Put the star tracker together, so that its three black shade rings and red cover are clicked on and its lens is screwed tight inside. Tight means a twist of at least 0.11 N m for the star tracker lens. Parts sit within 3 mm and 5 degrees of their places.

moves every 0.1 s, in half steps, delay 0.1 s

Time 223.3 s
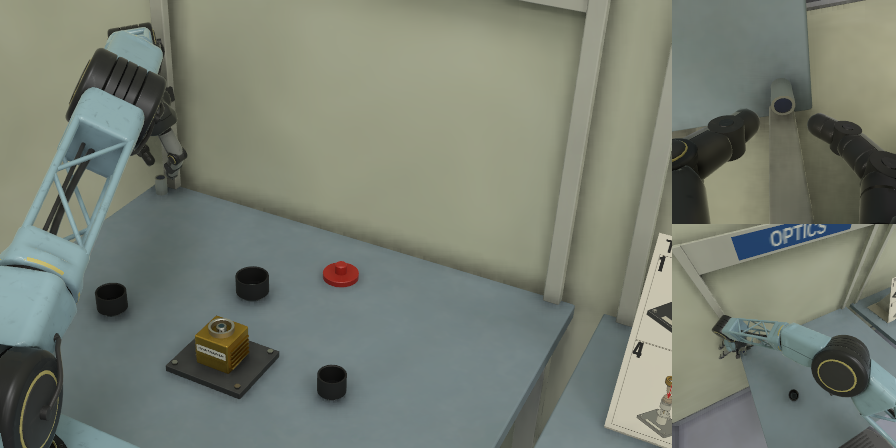C533 R413754704507598520421493561042t500466676i530625657m500531678r470624656e425659578

R501534501500478494500t500501500m500498500r500500501
R500530500500484497500t500504500m500495500
R497526500501492499500
R500514500t500504500
Ri500499501m500496499r500500499
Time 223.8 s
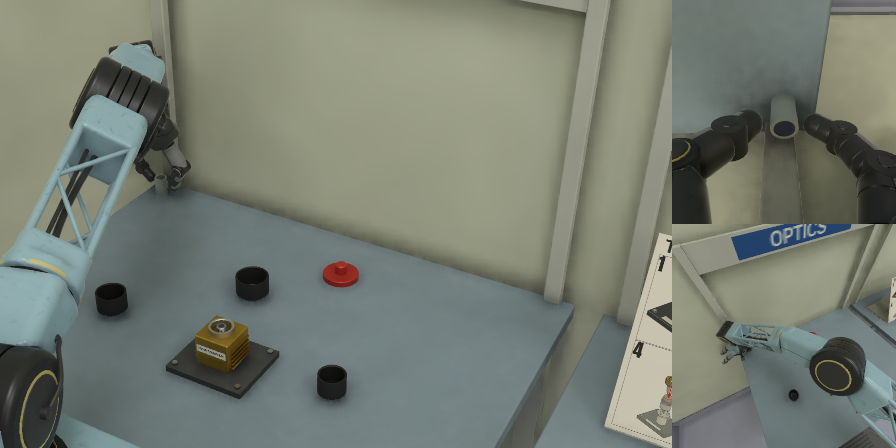C533 R413762704507597521414495550035t500469676i530625657m500527678r470624658e426662579

Rt500500501i500501500m500499500r500501499
Rt500501500i500500501m500498500
R500500500t500504499i500497503m500494499r500501499
Rt500503500i500499500m500498500r500503497
Rt500504500i500501499m500496500
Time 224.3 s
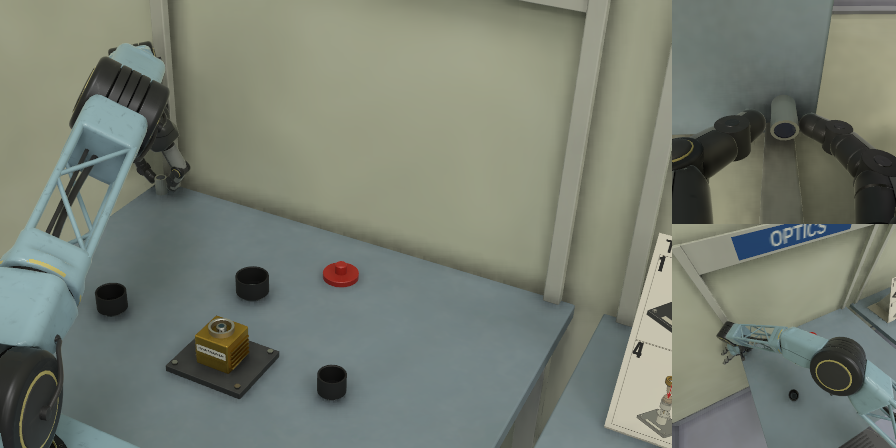C533 R413762704507597522414495550027t500472675i530624658m500522677r470621660e426662579

Rt500504501m500497501
Rt500504500m500496500
Rt500505500m500496500
Rt500502499i500502498m500497499
Rt500505498i500499500m500492497r500501499
Rt500508497i500495504m500487495r500496503
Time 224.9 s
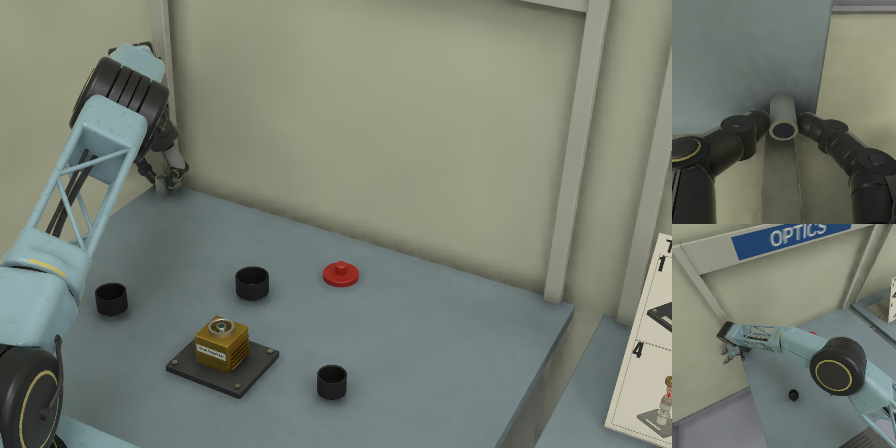C533 R413762704507597522414495550021t500476676i530622659m500520678r470621660e426662579

Ri500493505m500487495r500493506
Rt500508497i500494504m500487495r500493505
Ri500496503r500495504
Rr500496503
Ri500501499r500494504
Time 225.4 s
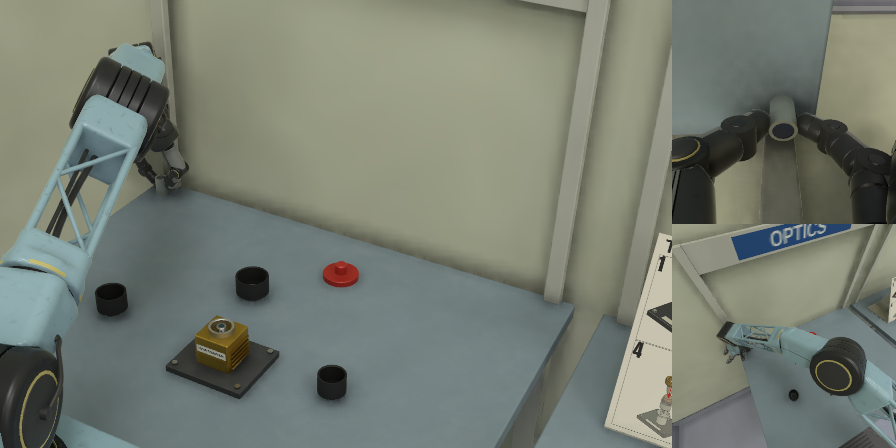C533 R413762704507597522414495550019t500477675i530607671m500519678r470611668e426662579

Rr500497502
hold
R500486492r500499500
R497460480
R501438459r500498501e531426474
